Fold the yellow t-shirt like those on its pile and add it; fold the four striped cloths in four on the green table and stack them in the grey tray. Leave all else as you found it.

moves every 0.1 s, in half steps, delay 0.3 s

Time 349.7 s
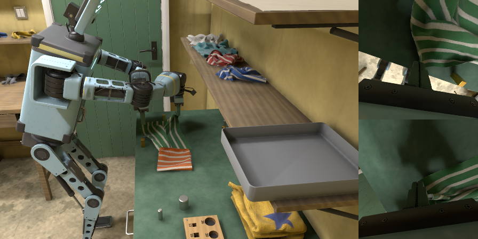C528 R499684611499600505510505401002e458623544 L453688592505599487535486407002e436639675

hold
hold
hold
hold
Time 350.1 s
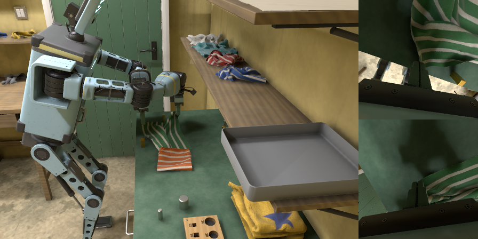C528 R499683611499600506510506401002e459623543 L452687592505599487535486407002e436639675

R500492498500502500500 L500498500
R501482494502504500500 L500494500498502498500
R501470490504506498500 L502490500498504496500
R501462488504508498500 L502488502498504496500
R502452484504510496500 L502486502496506496500
R502446480506514497500 L502484500496506496500
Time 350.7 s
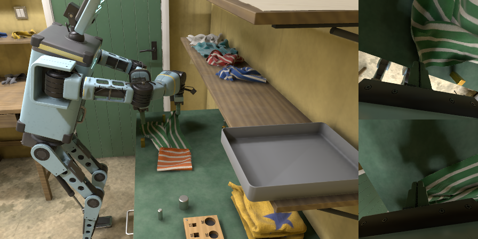C528 R499682611499600506509506401002e459622542 L452687592506599487535486407002e437639675

R501444476506514497500 L502482498496506496500
R501444474506514497500 L502480498496508496500
R501444472506514499500 L502480498497510494500
R499446470508514499500 L502482498497514492500
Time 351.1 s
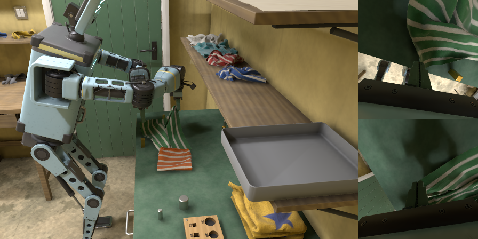C528 R500672607503599510501510400002e461619534 L453684592508598485531483406002e437638677

R499446470510514499500 L504484498497516490500
R498448468510514501500 L506484499499516490500
R498450466510514501500 L506484497499516490500
R498450466508514501500 L507484495499518490500
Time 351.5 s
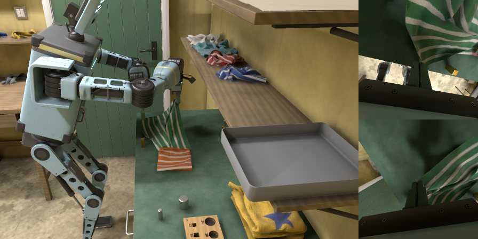C528 R500659601506599514491515402002e463615524 L453679592512598481522479405002e437636678

R496450463508514501500 L505484494499518490500
R494452463510514501500 L505484494497518490500
R494454459510514501500 L507482493497518490500
R494454459510514499500 L509482493499516490500
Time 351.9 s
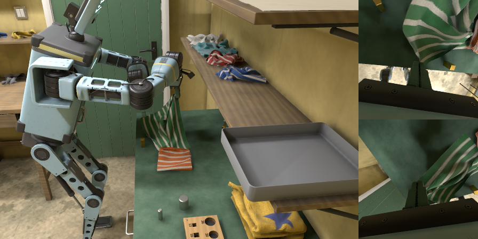C528 R499648594508598521480522404002e463611514 L455676591517596479508477403002e438633679

R495456457510516499500 L509482491499516490500
R495458455510516501500 L507482491499518490500
R495460455510514503500 L509480493499520490500e506480503
R493462455510514503500 L509480493499522490500e506478503
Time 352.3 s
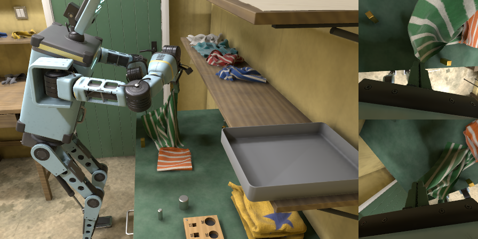C528 R498637585511596527470529409002e461609504 L456672590522594475494476403002e438631680

R491462453510516503500 L509480491501522490500
R491464451510518503500 L509478489501522490500
R492466449509516505500 L509478487501524490500
R492468449509516505500 L511478487503524490500
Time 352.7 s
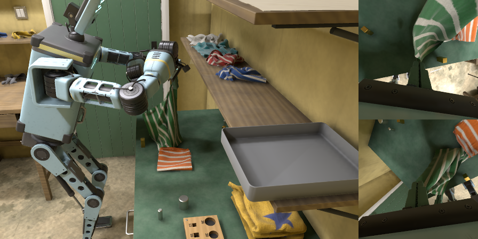C528 R497628575514594532460535415002e459607493 L458668588525592471477477405002e439627680

R492470449509516505500 L513478487503522490500
R490472447508516505500 L511478487503522490500
R490472447508516505500 L512478485501522490500
R490472447509516505500 L512478485501522492500
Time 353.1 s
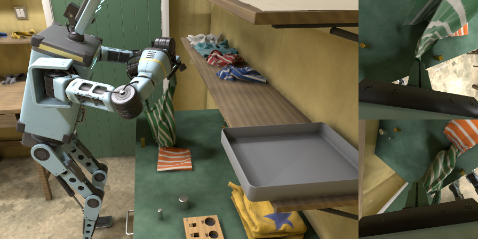C528 R495620564516591537449540424002e454606483 L460663586527591468460481411002e441623679

R490474445509516505500 L514476485503522492500
R490478445510514503500 L514476483503522490500
R491482451508512503500 L512480485501520492500
R492484461506512503500 L511484489501516494500
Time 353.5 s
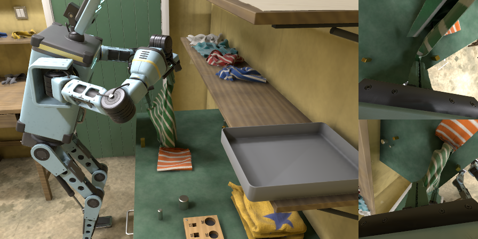C528 R493614552517589541438543434002e448605473 L463658582527590465444485418002e442620678

R493488471504508502500 L507488493501510494500
R496494479504506502500 L505492494500508496500
R499498490
R500498496 L502500498
